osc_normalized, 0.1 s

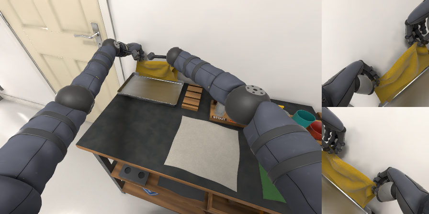R 824 29 130, 42 0 -91, 91 -1 42, 0, tips 17 48 121, 22 62 125, 5 62 125, -12 56 121, -28 58 109. L 860 213 130, 39 -15 -91, -85 32 -42, 0, tips 17 -47 121, 21 -60 126, 3 -58 125, -12 -53 122, -28 -55 109. Base. Head 7 46. Camera 130 10 520, 69 8 -72, 12 -99 0

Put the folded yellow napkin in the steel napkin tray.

[-0.011, 0.001, -0.033, 0.000, 0.000, 0.000, 1.00, 0.000, 0.000, 0.000, 0.000, 0.000, 0.000, 0.000, 0.000, 0.000, 0.000, 0.000, 0.000, 0.000, 0.000, 0.000, -0.011, 0.002, -0.035, 0.000, 0.000, 0.000, 1.00, 0.000, 0.000, 0.000, 0.000, 0.000, 0.000, 0.000, 0.000, 0.000, 0.000, 0.000, 0.000, 0.000, 0.000, 0.000, 0.000, 0.000, 0.000, 0.000, 0.000]
